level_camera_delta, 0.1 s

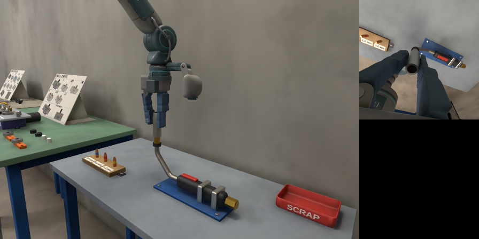R -57 173 689, 1 100 -1, 84 -1 -55, 25. Camera 369, 1 22 97, 100 -2 0

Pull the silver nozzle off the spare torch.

R501447500500500500475
